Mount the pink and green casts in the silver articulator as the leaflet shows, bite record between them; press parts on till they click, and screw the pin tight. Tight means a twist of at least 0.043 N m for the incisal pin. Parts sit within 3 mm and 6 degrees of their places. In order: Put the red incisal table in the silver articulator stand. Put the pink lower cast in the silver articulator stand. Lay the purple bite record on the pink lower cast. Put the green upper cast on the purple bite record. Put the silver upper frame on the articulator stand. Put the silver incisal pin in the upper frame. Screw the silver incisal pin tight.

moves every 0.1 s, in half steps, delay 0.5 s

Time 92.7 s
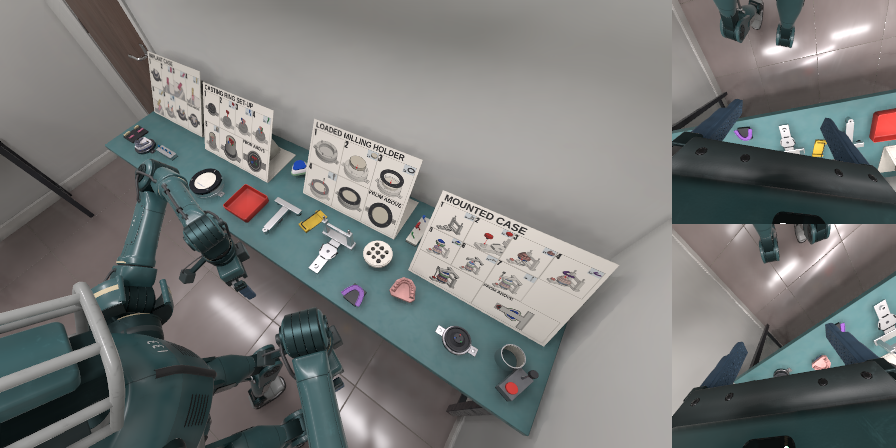C556 R477667276500600500451500587110e489635206 L423674327499600500451500587110e371632380

hold
B504501502
B513503508
B526507517
B539510525
B550513532
B557515536
B560516539
B561517540
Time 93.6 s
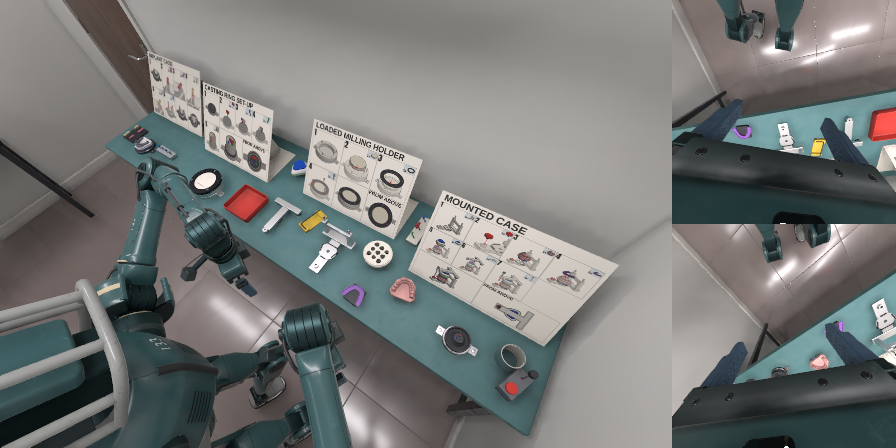C556 R479666280500600500450500586110e492635209 L424673330499600500450500587110e372632381

B560516539
B554514534
B545512529
B534509522
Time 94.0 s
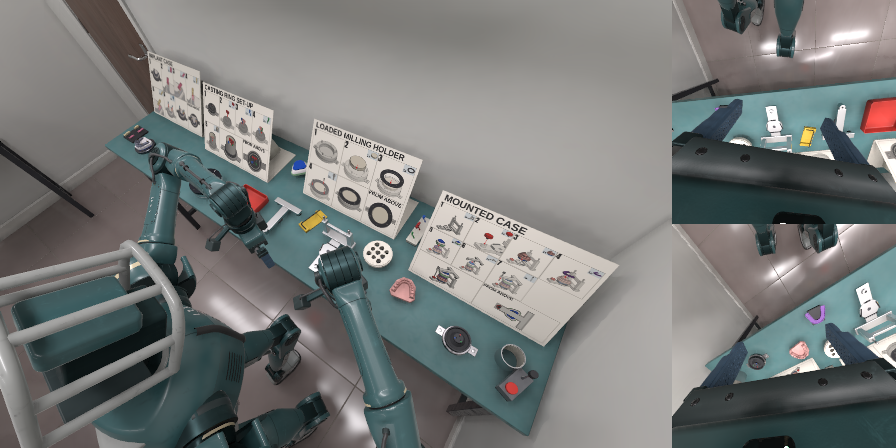C556 R492667305500600500442500581110e509635233 L432674350499600500442500581110e375632394

B521506514
B509502506
hold
hold
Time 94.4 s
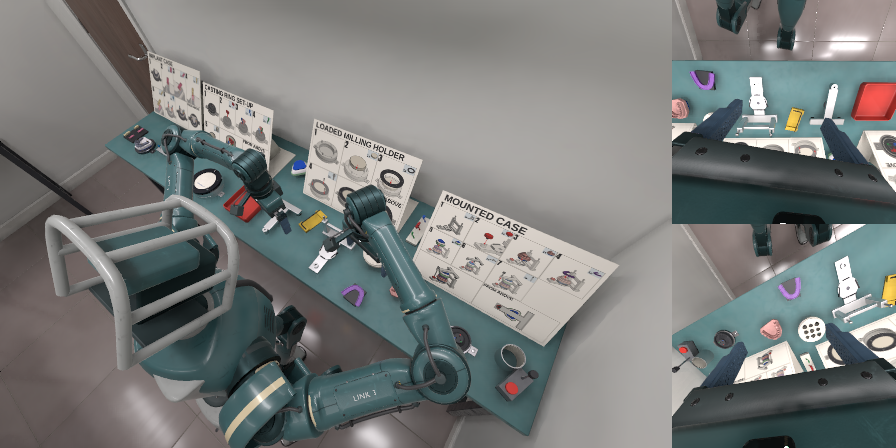C556 R503667336500600499433500574110e529635267 L439674374499600499433500574110e377632412

hold
hold
hold
hold
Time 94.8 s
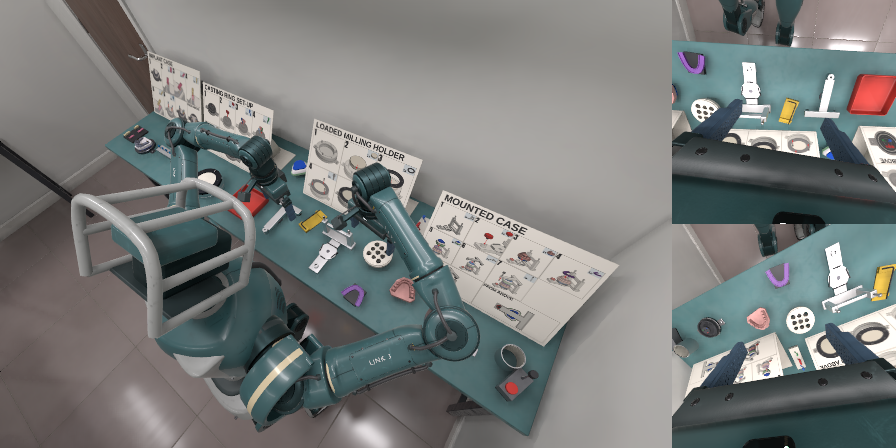C556 R506667346500600499430501572110e536635282 L440674382499600499431500572110e377632419

R511504490500510500460e502492481 L500502513500490500478
R524510477500524500460e502482459 L499506530500476500500
R541516461500540500460e502478434 L498510553500458500500
R556520447500554500460e505492421 L499512572500442500500
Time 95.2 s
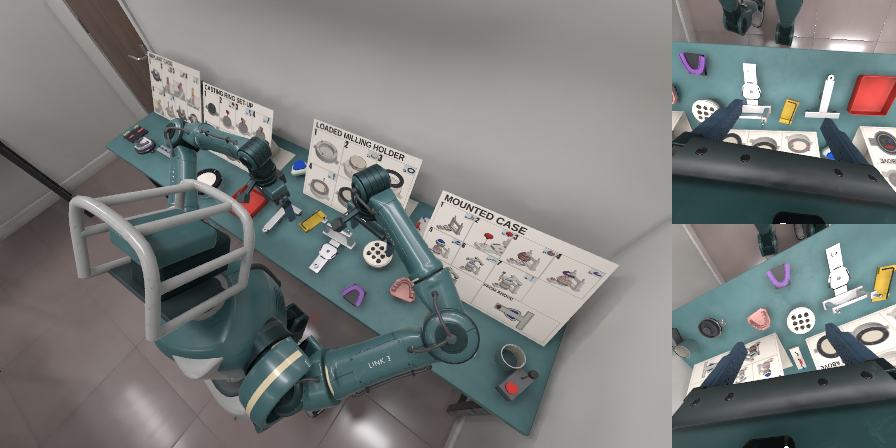C556 R506667346500600500430500572110e536635281 L440674381499600499431500572110e377632419

R570528431500570500460e509512408 L498516593500428500500
R583534420500582500460e508528400 L497520605500418500500
R589536415500588500500e502534398 L495520610502414499500
R590536412500590500500e494536404 L496520612502414499500
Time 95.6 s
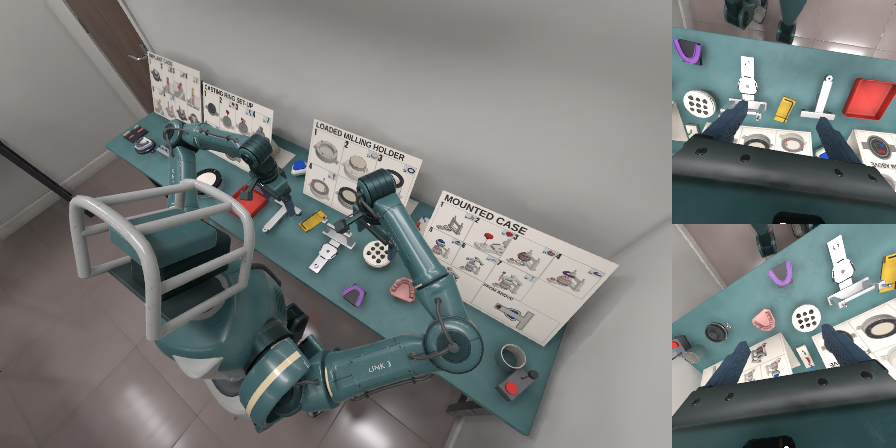C556 R509668342500600500439500579096e536634277 L440675385499600499423500564092e376633419

R589536410500590500500e488534410 L497520614502412499500
R589536410498590501500 L497520614502410499500
R590536412498590501500 L496520612502412499500
R590538412499590498500 L495520610500414500500
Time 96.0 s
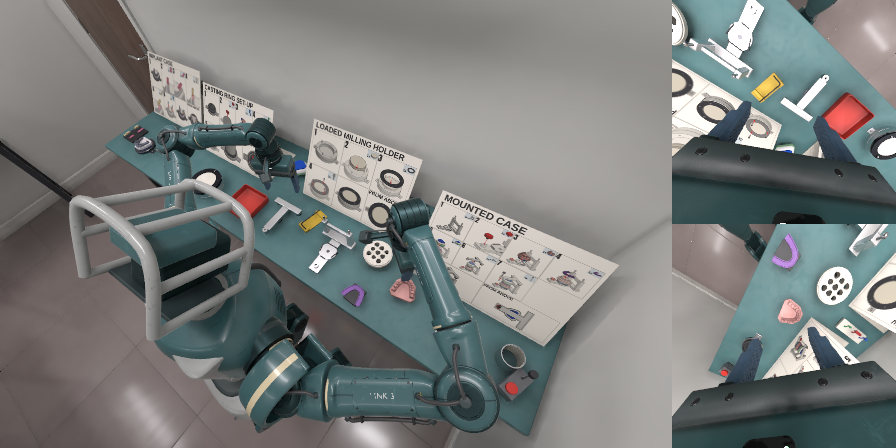C556 R525675328500600500489500599060e537635258 L439678405500600499401500514088e368638419

R590538412499590498500 L498520611500412500500
R588536413499588498500 L500520610502414499500e530500507
R590536412497588499500 L498520611502414499500e537494506
R588536413499588498500 L498518606503416501500
